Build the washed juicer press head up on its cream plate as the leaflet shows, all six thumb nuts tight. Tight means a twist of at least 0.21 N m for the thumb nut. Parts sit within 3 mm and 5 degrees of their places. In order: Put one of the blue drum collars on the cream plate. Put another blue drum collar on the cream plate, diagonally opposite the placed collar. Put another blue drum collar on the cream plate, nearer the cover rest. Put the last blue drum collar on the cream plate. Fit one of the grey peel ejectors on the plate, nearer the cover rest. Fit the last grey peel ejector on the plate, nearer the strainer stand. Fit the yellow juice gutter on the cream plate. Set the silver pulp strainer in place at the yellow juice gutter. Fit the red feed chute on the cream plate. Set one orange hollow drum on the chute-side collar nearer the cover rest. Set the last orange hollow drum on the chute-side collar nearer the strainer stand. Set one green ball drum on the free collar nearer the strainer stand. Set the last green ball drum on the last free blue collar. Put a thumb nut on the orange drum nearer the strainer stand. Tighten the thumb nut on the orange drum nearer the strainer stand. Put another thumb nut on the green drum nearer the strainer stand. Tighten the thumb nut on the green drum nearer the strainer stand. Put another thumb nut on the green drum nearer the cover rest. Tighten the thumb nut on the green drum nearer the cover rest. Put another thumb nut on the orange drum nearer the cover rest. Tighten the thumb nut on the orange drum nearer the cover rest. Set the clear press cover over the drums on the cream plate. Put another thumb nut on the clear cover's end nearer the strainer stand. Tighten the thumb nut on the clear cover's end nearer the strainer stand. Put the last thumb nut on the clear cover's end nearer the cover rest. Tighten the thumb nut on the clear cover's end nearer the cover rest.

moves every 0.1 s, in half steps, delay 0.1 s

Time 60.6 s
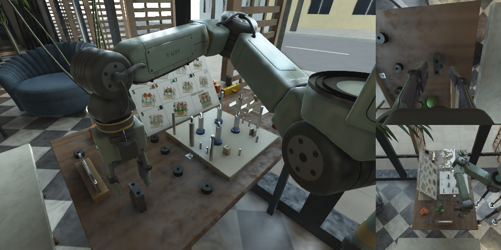C533 R469585319500600500419500441048e533519383

R500516500
R500530500500498500500
R500540500
R500540500
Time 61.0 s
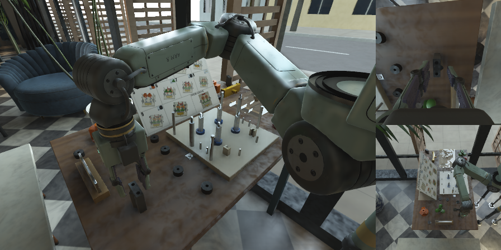C533 R469588319500600500420500441040e533521383

R499536498
R500528500
R502518499
R500510500
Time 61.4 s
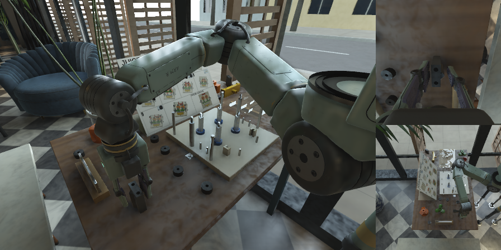C533 R469596318500600500420500440040e531524384

R500506500
hold
hold
hold
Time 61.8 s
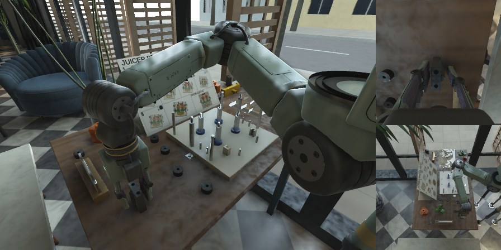C533 R469598318500600500420500440040e531525384

R500500500500500500475
hold
hold
hold
hold
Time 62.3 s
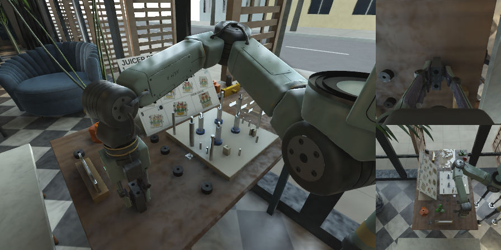C533 R469598318500600500420500440025e531525384

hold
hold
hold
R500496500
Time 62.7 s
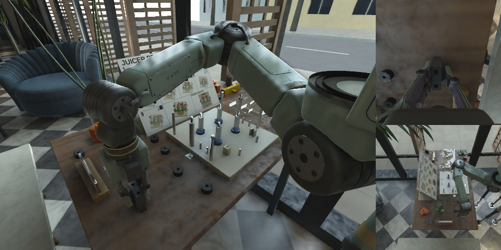C533 R469598318500600500420500440025e531525384

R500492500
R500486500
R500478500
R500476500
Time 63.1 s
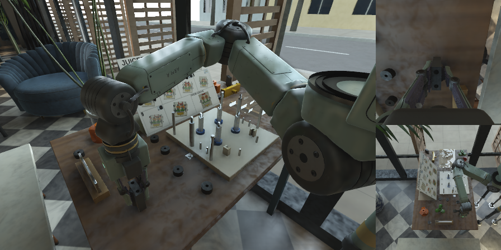C533 R470596318500600500420500440025e531524384

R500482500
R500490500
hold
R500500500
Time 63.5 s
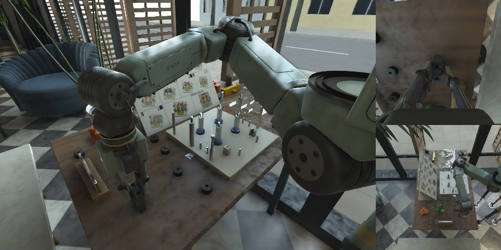C533 R469592318500600500420500440026e532522383

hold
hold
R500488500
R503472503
